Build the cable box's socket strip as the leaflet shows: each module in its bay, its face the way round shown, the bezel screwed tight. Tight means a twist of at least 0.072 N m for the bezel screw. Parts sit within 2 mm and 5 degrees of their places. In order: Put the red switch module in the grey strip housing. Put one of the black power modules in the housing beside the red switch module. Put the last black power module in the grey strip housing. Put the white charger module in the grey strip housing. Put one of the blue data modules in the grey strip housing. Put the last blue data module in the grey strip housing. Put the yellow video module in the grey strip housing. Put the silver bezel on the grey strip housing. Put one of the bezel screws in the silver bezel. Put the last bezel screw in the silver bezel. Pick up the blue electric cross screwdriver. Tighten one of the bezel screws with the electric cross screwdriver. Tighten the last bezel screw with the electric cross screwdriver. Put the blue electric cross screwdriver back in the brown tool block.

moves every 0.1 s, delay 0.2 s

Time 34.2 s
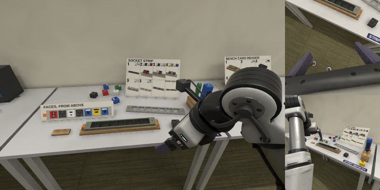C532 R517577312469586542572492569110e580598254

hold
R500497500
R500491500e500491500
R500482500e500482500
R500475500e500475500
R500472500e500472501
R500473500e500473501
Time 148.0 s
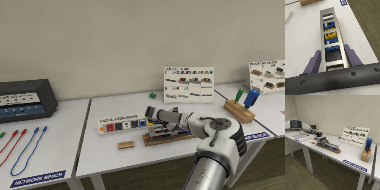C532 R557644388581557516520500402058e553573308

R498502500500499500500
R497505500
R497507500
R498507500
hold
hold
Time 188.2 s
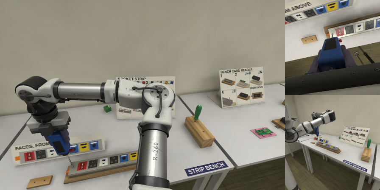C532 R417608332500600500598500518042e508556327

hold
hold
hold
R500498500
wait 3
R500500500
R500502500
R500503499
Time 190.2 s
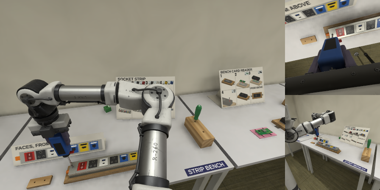C532 R417610332500600500598500518042e508557327

R500503500
hold
hold
hold
hold
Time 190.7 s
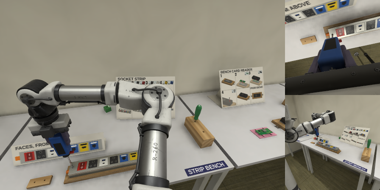C532 R417610332500600500598500518042e508557327

R500503500
hold
hold
R500504501
hold
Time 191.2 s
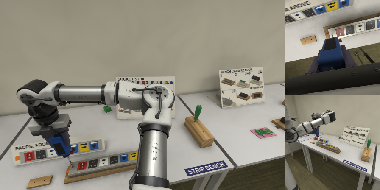C532 R417610332500600500598500518042e508557327

R500503500
R500503500
hold
hold
hold
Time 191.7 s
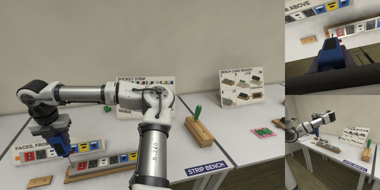C532 R417610332500600500598500518042e508557327

hold
R500504500
hold
R500503500
hold
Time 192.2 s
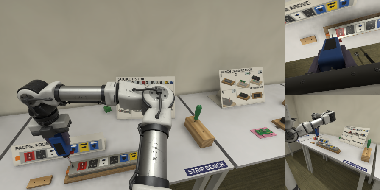C532 R417610332500600500598500518042e508558327

hold
hold
hold
R500504501
hold
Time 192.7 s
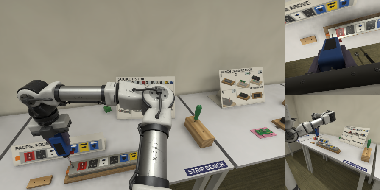C532 R417610332500600500598500518042e508557327

R500503500
R500503500
hold
hold
R500504500
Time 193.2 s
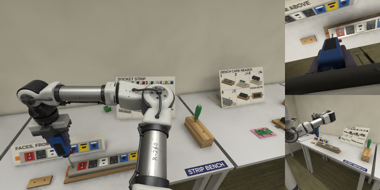C532 R417610332500600500598500518042e508558327

hold
hold
R500503501
hold
hold
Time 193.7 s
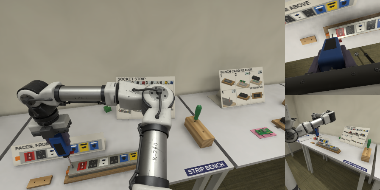C532 R417610332500600500598500518042e508558327

R500504500
hold
hold
hold
hold
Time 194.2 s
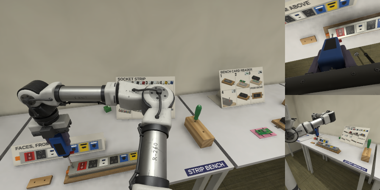C532 R417611332500600500598500518042e508558327

hold
R500503500
hold
hold
R500504500
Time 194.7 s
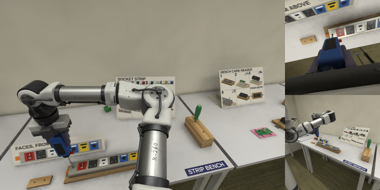C532 R417611332500600500598500518042e508558327

hold
hold
R500503501
hold
hold
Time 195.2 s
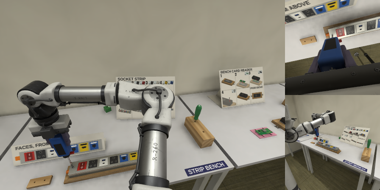C532 R417611332500600500598500519042e508558327

hold
hold
R500503500
hold
hold
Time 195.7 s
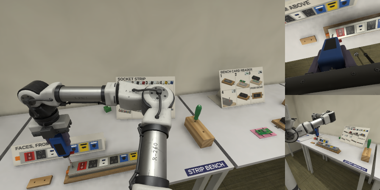C532 R417611332500600500598500519042e508558327

R500504500
hold
hold
hold
hold
